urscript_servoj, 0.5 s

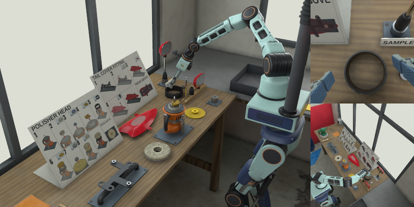R joints 54 68 53 90 112 -31 9, 663 -157 91, 42 10 -90, 26 -97 1, 124. Torso joints 415. Base. Camera -304 1548 1093, 47 -72 -51, -84 -54 -1
servoj([0.9397, 1.1878, 0.9247, 1.5628, 1.9545, -0.5416, 0.1530])
rq_move(26)
set_torso([0.415])
set_base([0.000, 0.000, 0.0000])

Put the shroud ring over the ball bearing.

servoj([0.9260, 1.2132, 0.8939, 1.5555, 1.9275, -0.5076, 0.1721])
